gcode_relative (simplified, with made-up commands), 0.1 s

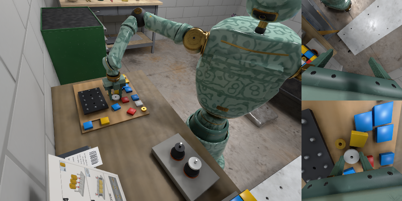R 320 -562 31, 1 1 -100, -78 63 0, 44. L 506 355 257, 0 0 -100, 0 100 0, 110. Base. Camera 882 -148 625, -70 -25 -67, -40 91 7

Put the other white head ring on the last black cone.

T1 G91 G1 X3.1 Y8.6 Z12.5 A-0.1 B0.0 C0.7 S34.4
